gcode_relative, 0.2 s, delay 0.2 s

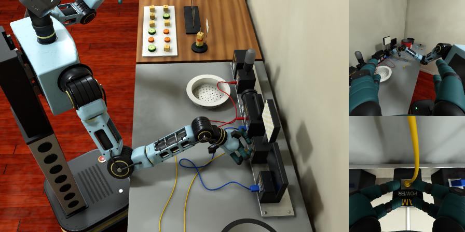R 517 -582 919, 70 -41 -59, 51 86 0, 19, tips 19 -18 109, 19 17 108, -19 16 109, -19 -16 109. L 431 65 1239, -18 -96 -22, -98 16 11, 112, tips 19 66 131, 19 -66 131, -19 -66 131, -19 66 131. Base. Camera -92 -1047 1981, 34 54 -77, 85 -53 0

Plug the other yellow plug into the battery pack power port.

T1 G91 G1 X-3.0 Y1.9 Z2.1 A0.0 B0.0 C0.0 S23.2
